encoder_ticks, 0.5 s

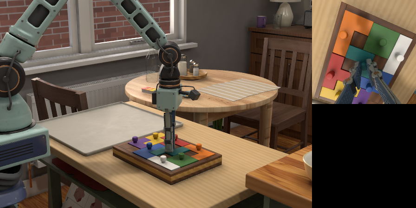R joints 16 33 -15 109 13 39 15, 440 -220 59, 0 0 -100, -80 -60 0, 16. Torso joints 380. Base. Camera -434 -1195 578, 62 73 -29, 76 -65 -1
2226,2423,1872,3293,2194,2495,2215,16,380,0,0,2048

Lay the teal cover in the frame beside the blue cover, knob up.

2227,2424,1873,3294,2195,2492,2214,31,380,0,0,2048
